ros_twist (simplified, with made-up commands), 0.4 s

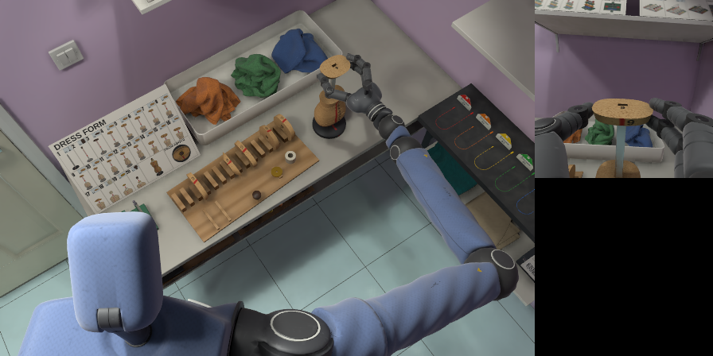R 1005 -250 333, 74 67 0, 67 -74 0, 84, tips 0 -58 177, 15 51 178, -15 46 178. Base. Camera -58 -271 1668, 44 12 -89, 16 -99 -5

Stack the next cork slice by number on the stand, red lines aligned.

twist: {linear: {x: 0.000, y: 0.001, z: -0.025}, angular: {x: 0.00, y: 0.00, z: 0.00}}
gripper: {position: 0.070}
thumb: {thumb_x: 0.000, thumb_y: 0.000, thumb_z: 0.000}
index: {index_x: 0.000, index_y: 0.000, index_z: 0.000}
middle: {middle_x: 0.000, middle_y: 0.000, middle_z: 0.000}
cmd_vel: {linear: {x: 0.000, y: 0.000}, angular: {z: 0.000}}
